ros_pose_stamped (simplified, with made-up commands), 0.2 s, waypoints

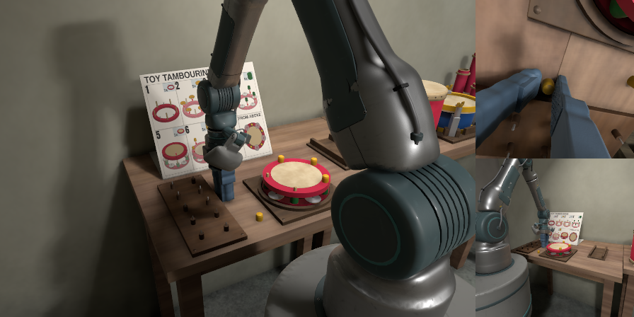R 452 118 12, -10 -2 -99, -98 -17 11, 19. Camera -230 273 491, 85 -23 -48, -27 -96 -1
pose: {position: {x: 0.4517, y: 0.1183, z: 0.0116}, orientation: {x: 0.766, y: -0.641, z: -0.034, w: 0.041}}
gripper: {position: 0.0190}

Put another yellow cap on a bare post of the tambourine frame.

pose: {position: {x: 0.4516, y: 0.1183, z: 0.0105}, orientation: {x: 0.766, y: -0.641, z: -0.035, w: 0.041}}
gripper: {position: 0.0140}
